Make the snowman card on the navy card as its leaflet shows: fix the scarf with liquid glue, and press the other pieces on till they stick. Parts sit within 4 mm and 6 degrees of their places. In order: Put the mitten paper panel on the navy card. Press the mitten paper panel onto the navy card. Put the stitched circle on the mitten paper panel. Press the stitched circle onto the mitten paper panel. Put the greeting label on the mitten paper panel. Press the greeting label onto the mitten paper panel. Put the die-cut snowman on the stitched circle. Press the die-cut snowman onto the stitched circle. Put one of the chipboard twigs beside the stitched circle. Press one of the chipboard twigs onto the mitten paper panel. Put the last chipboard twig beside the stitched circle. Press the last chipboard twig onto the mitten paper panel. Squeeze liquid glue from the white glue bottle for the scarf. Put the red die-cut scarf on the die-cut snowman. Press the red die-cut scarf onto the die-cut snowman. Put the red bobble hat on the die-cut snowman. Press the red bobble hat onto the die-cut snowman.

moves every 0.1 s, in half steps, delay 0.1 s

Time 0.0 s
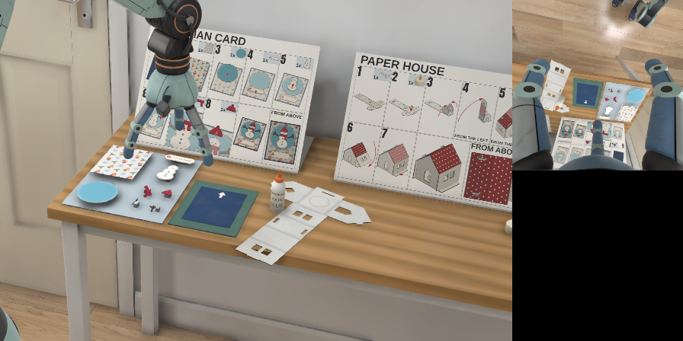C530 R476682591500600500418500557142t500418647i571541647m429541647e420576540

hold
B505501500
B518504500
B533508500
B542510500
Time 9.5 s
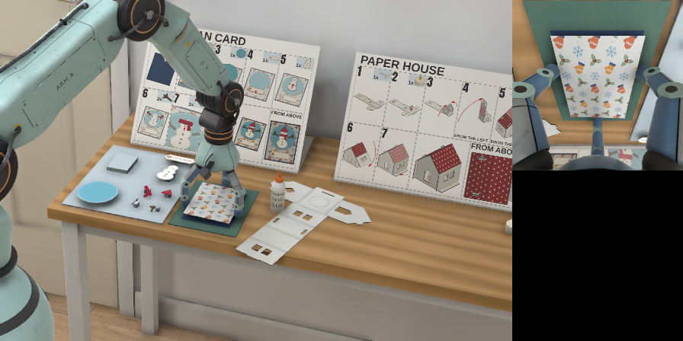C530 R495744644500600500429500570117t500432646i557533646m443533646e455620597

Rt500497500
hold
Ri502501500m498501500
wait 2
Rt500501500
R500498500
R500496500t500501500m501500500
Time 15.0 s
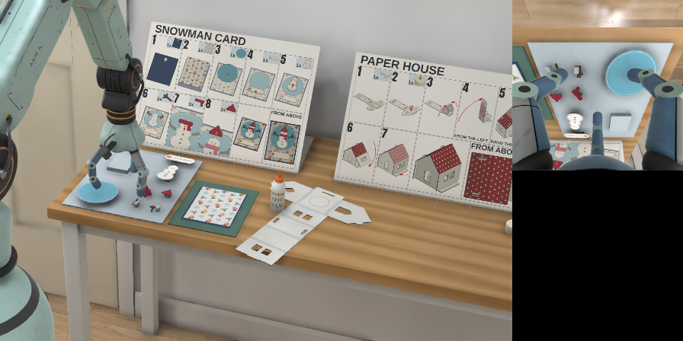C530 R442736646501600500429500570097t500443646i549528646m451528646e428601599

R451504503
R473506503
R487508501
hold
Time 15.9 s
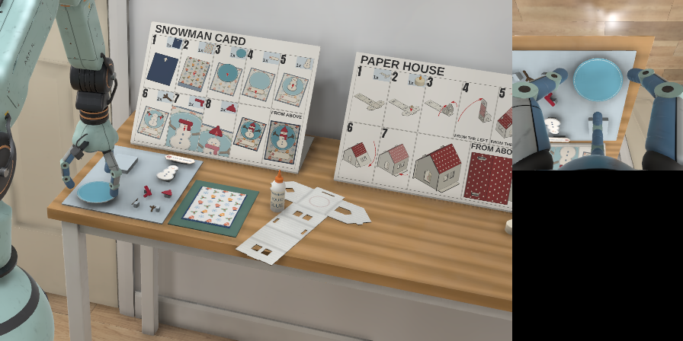C530 R430737646500600500429500570097t500443646i549528646m451528646e423601600

R499520498
R499522498498502501500
R499522498
R500518500500500500500
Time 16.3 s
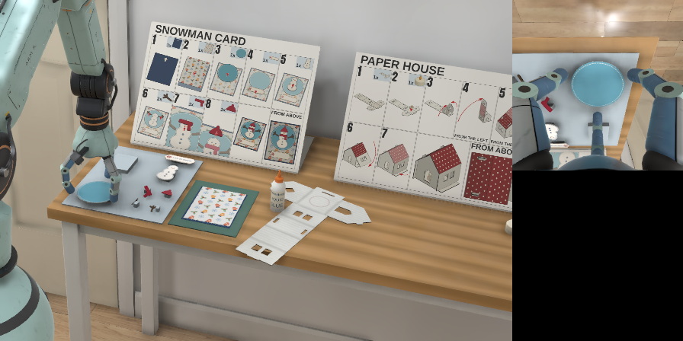C530 R430741646500600499430500571097t500443646i549528646m451528646e423603602

R501510502
R500504500
hold
hold
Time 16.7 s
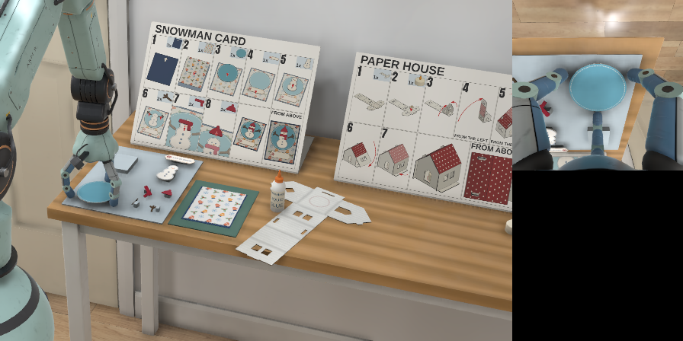C530 R430743646500600499429500571097t500443646i549528646m451528646e424605604

Rt500504500i495497500m505497500
hold
Rt500504500i495497500m505497500
Ri496498500m504498500
Rt500503500
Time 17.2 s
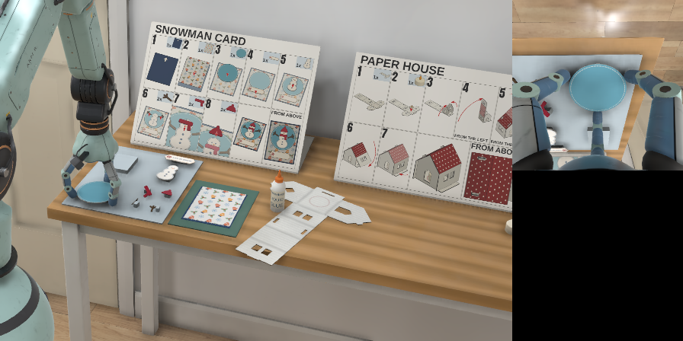C530 R430743646500600500429500571088t500447646i544526646m455526646e424605604

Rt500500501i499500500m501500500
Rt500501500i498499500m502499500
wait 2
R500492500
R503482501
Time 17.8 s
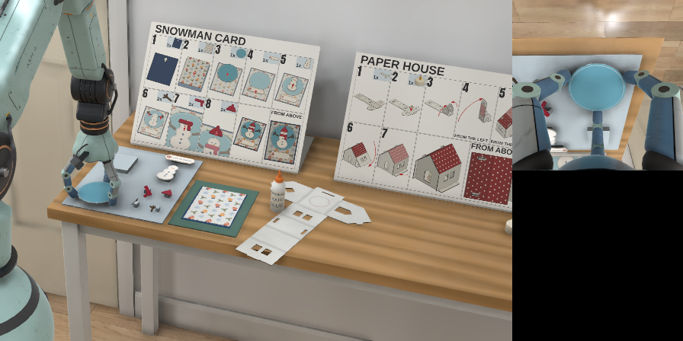C530 R430743646500600500429500571086t500448646i543525646m456525646e424605604

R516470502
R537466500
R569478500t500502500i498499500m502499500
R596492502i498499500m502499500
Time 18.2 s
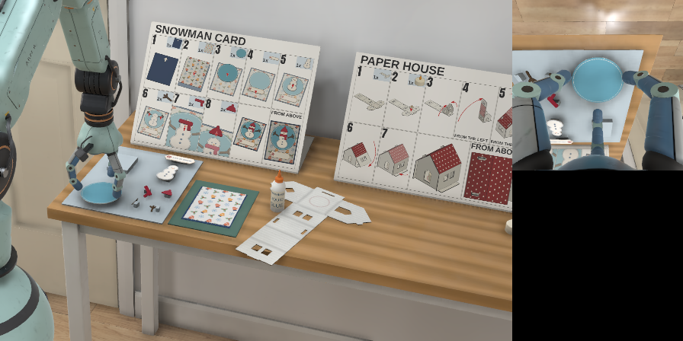C530 R434738646500600500429500571083t500448646i542524646m458524646e425602600

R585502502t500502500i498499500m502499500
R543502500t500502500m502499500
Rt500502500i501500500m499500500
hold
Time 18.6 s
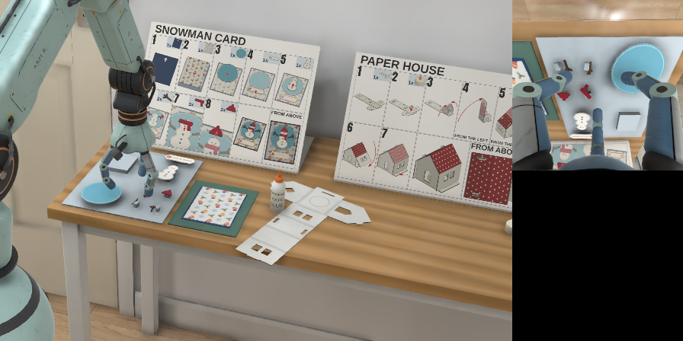C530 R450737646499600500429500571079t500450646i540523646m460523646e433603599

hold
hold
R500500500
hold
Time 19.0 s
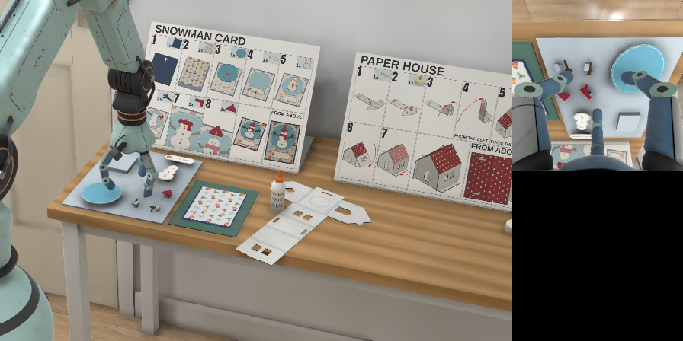C530 R450737646500600500429500571080t500452646i541524646m458524646e432603599

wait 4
Rt500492500i508505500m493505500
R500498500
Rm494504500
R500498500
R500498500
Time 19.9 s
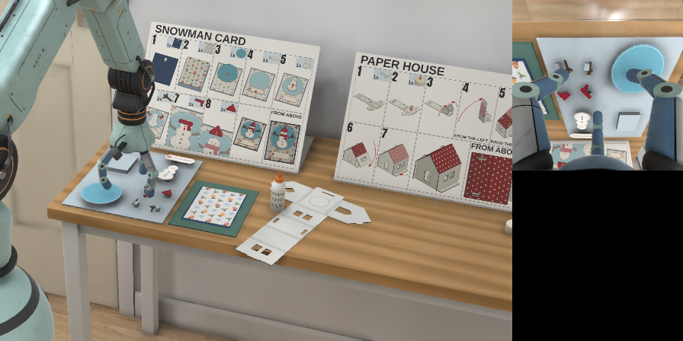C530 R450737646500600500429500571095t500444646i548528646m452528647e432603599

R500498500
R500498500
hold
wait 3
R489498500
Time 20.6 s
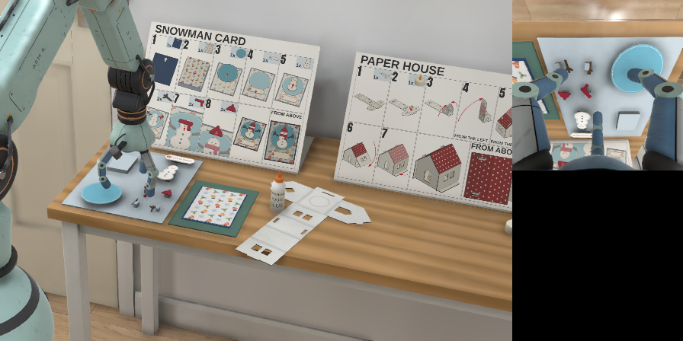C530 R450736646500600500429500571096t500444646i549528646m452528647e432603598

R478496498
R467498499
R461500499
R458500498
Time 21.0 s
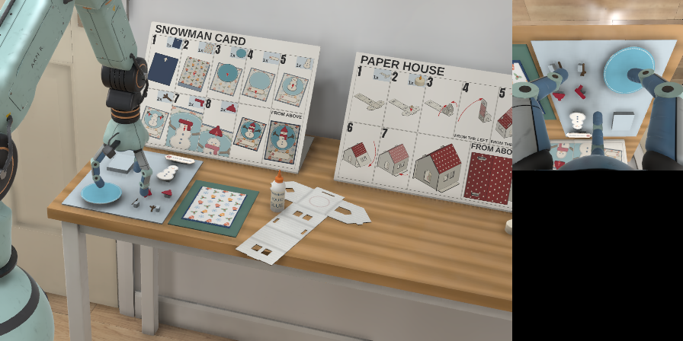C530 R446736646500600500429500571096t500444646i549528646m452528647e430602598

R458500498
R458502498
R460504497
R474506500
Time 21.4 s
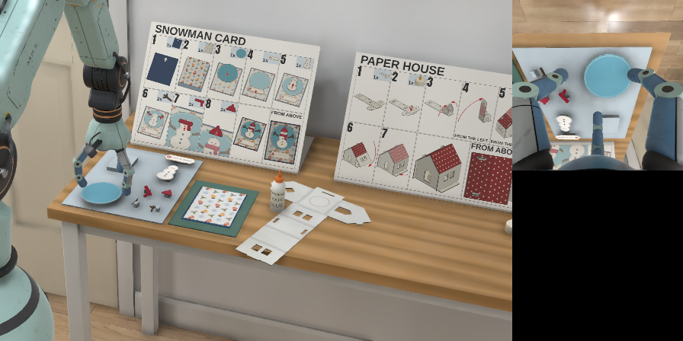C530 R436736645500600500429500571096t500444646i549528646m452528647e426600599

R487506501
R496504500
hold
hold
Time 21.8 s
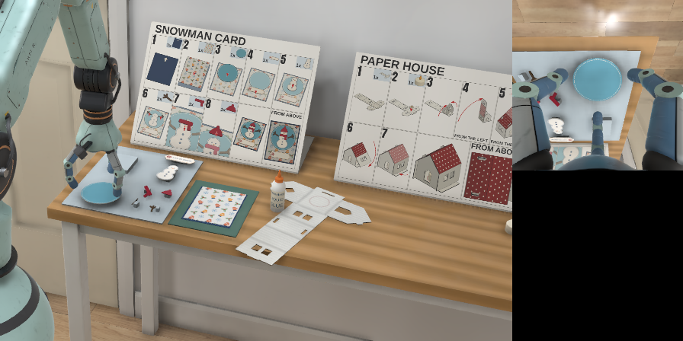C530 R432737646500600500429500571096t500444646i549528646m452528647e424601600

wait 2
R499512498
R499522498
R501526497
R502524499
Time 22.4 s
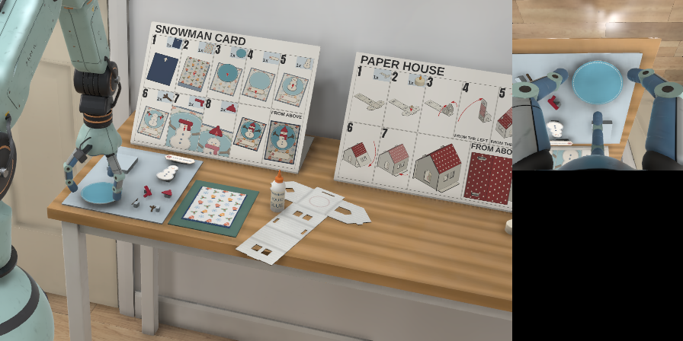C530 R432740645500600499429500571096t500444646i549528646m452528647e424602601

R500518500
R500510500
R500504500
R500502500
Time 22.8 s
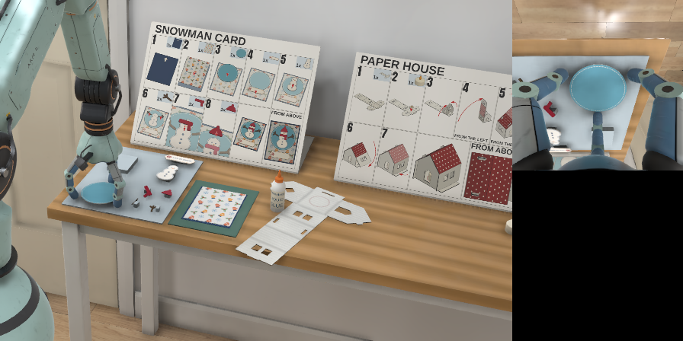C530 R433743645500600499429500571096t500444646i549528646m452528647e425605603

Rt500506500i495497500m504497500
hold
Ri495497500m504497500
Rt500504500i496498500m504498500
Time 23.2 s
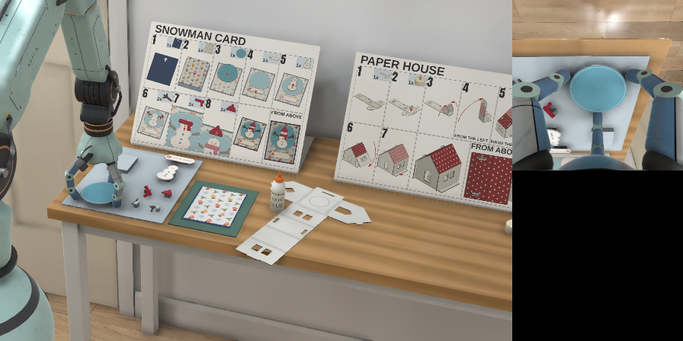C530 R433744645500600500429500571089t500448646i546526646m454526646e425605603

Rt500501500i498499500m502499500
hold
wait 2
R500492500
R503480501
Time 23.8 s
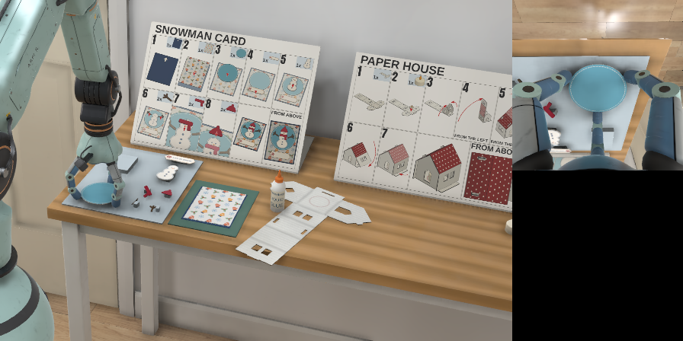C530 R433744645500600500429500571086t500449647i544526646m456526647e425605603

R515470500
R535466501
R565476501
R592492503
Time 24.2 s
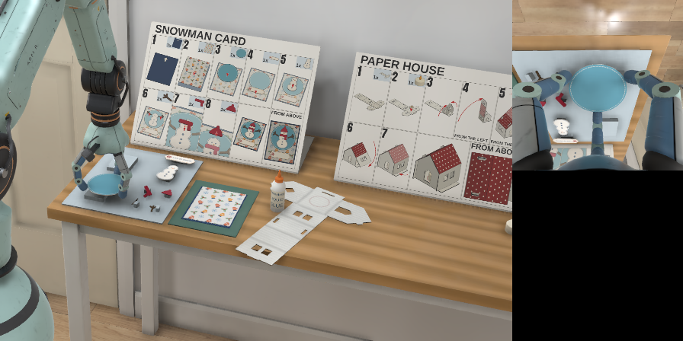C530 R438737645500600500429500571086t500449647i544526646m456526647e426601600

R603502503
R605504502
R607504501
R603502503
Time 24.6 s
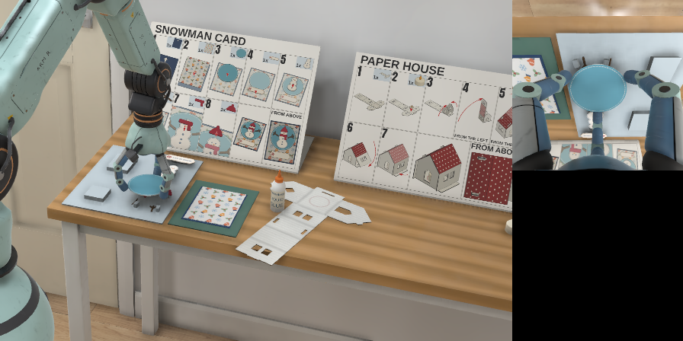C530 R461737645499600499429500571086t500449647i544526646m456526647e437605598

R605504502
R605504502
R598504503i499499500
R585506502
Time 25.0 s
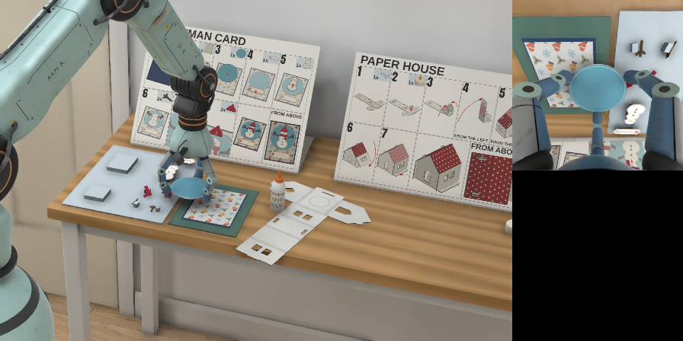C530 R484738646499600499429500571086t500449647i544526646m456526647e447611597

R561512501
R541516500
R520514501
R505510502
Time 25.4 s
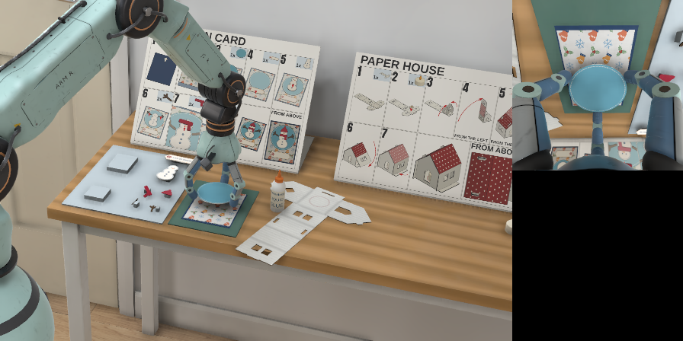C530 R496741646499600499429500571086t500449647i544525646m456526647e454619597

Rm501499500
hold
hold
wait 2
R499506498
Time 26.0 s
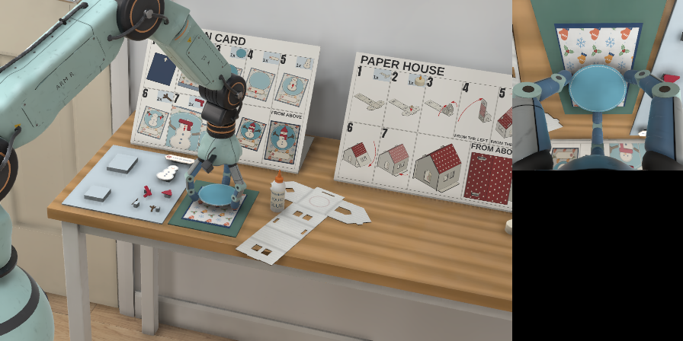C530 R496742646500600500429500571086t500449647i544525646m455525647e455620597

R499512498
R500512500
hold
R500504500m501500500
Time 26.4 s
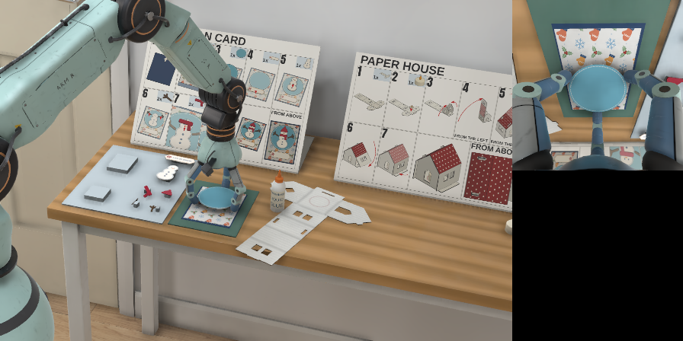C530 R496744646500600500429500571086t500449647i544525646m455525647e455621598

Rt500499500i501501500m499501500
R500500500t500497500i503502500m497502500
hold
Ri502501500
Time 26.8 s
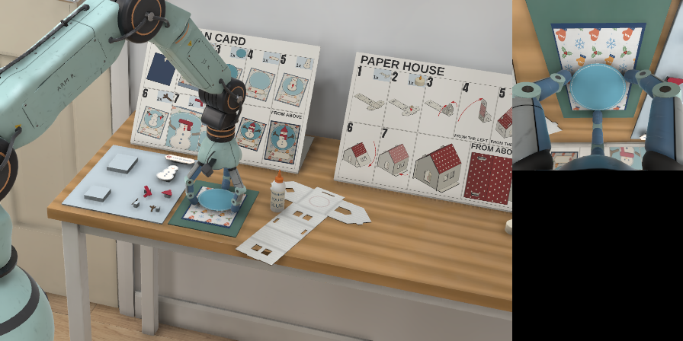C530 R496744646500600500429500571090t500448647i546526646m454526647e455621598

Rt500499500
Rm501500500
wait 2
R500498500
R500494500
R500494500
R500494500
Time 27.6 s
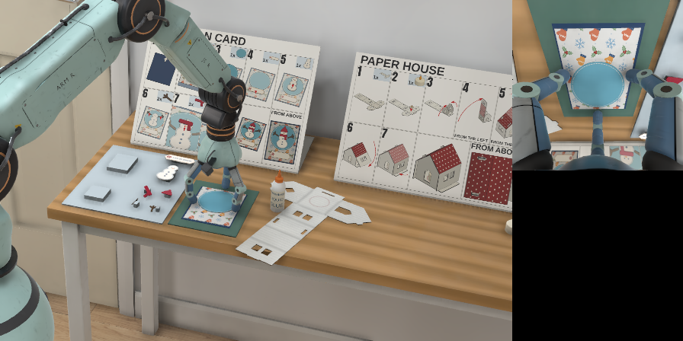C530 R496743646500600500429500571092t500446647i547527646m454527647e455621598

hold
R500496500
hold
hold
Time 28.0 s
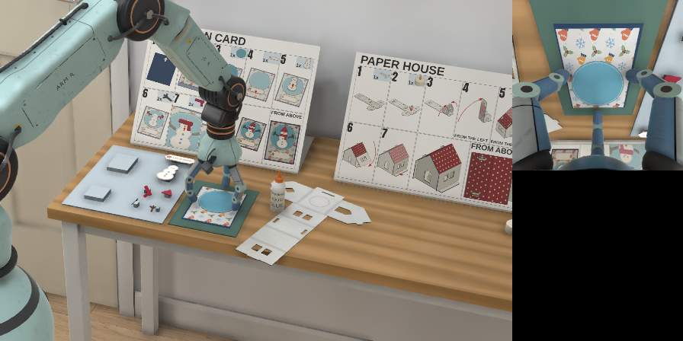C530 R496742646500600500429500571092t500446647i547527646m454527647e455620597

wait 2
Rt500512500i489494500m510494500
hold
Rt500512500i489494500m510494500
Rt500511500i490494500m510494500
Rt500502500i498499500m502499500
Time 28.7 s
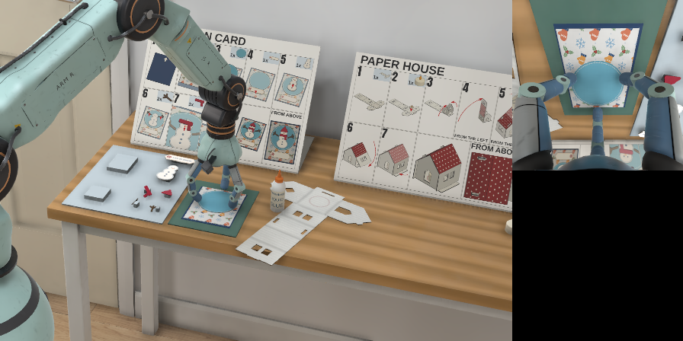C530 R496742646500600500429500571070t500458647i537522646m463522647e455620597

Rt500502500i498499500m502499500
Rt500501500i499499500m502499500
Rt500503500i498498500
Rt500504500i496498500m504498500
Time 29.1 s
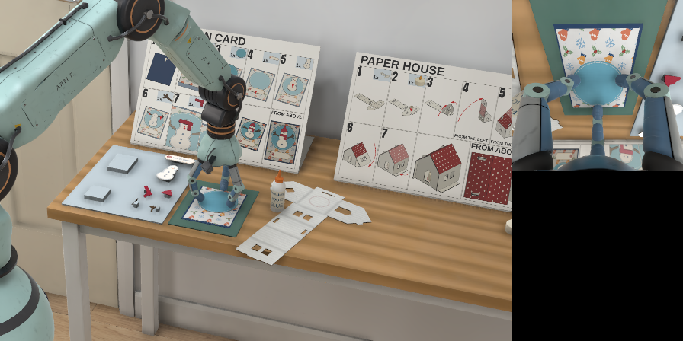C530 R496742646500600500429500571059t500463647i533519646m467519647e455620597

Rt500502500i498499500m502499500
Ri498499500m502499500
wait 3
R500502500
hold
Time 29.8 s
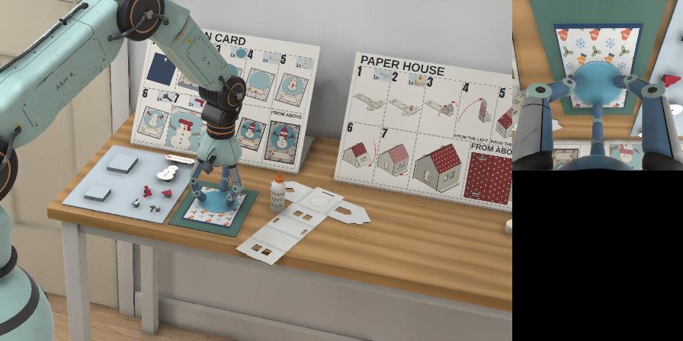C530 R496742646500600500429500571052t500466647i530517646m470517647e455620597

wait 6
R500502500
R500506500
R500508500
R500508500
